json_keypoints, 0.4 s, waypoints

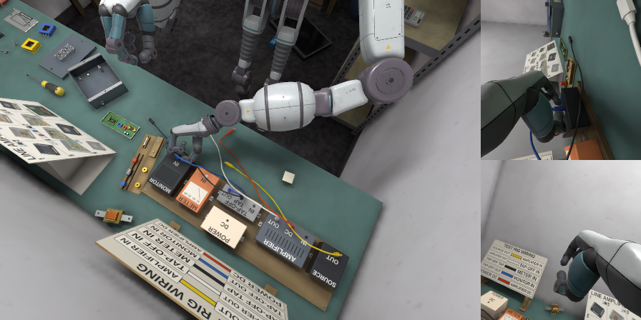R 683 -98 1235, 61 30 -73, 78 -5 63, 5, tips 24 40 133, 26 77 135, 9 54 93. L 764 -50 870, 82 -2 -57, -3 100 -9, 5, tips 21 -41 132, 26 -78 136, 9 -56 78. Base. Camera 932 238 1650, -31 -11 -94, -40 92 3
{"right": {"points": [609.7, -134.9, 1322.8, 673.3, -97.8, 1227.2, 692.7, -99.1, 1242.8], "thumb": [24.5, 40.2, 133.2], "index": [26.3, 76.8, 135.5], "middle": [8.7, 54.2, 92.8]}, "left": {"points": [664.9, -47.5, 938.3, 763.1, -37.5, 868.9, 763.9, -62.9, 871.1], "thumb": [21.3, -41.3, 132.3], "index": [26.1, -78.3, 135.7], "middle": [8.5, -56.2, 78.4]}, "base": [0.0, 0.0, 0.000]}

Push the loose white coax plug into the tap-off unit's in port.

{"right": {"points": [609.9, -135.1, 1321.8, 673.4, -98.0, 1226.2, 692.9, -99.3, 1241.9], "thumb": [24.5, 40.3, 133.2], "index": [26.2, 77.3, 135.4], "middle": [8.7, 54.3, 92.1]}, "left": {"points": [660.5, -47.6, 940.5, 758.7, -37.7, 871.0, 759.5, -62.9, 873.1], "thumb": [22.8, -40.7, 132.8], "index": [26.1, -77.0, 135.8], "middle": [8.5, -55.2, 90.7]}, "base": [0.0, -0.1, 0.000]}
